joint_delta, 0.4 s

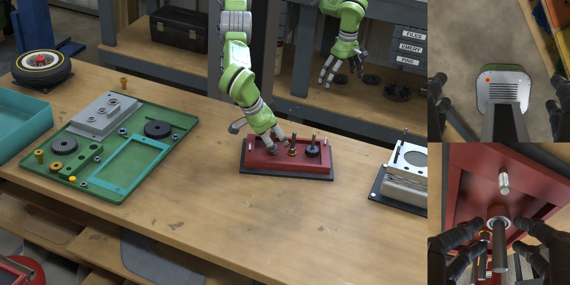R joints 34 37 31 28 160 134 -64, 591 -398 60, 12 49 -86, -97 24 1, 37, tips 18 -26 146, 18 26 146, -18 26 146, -18 -26 146. L joints -26 -38 83 65 126 140 -118, 386 46 31, 0 0 -100, 0 -100 0, 126, tips 18 74 147, 18 -74 147, -18 -74 147, -18 74 147. Torso joints 677. Base. Camera 1540 -1240 984, -67 45 -60, 54 84 2

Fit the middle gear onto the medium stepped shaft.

R501493576487442591462499i500500500m500500500r500500500 B500500500
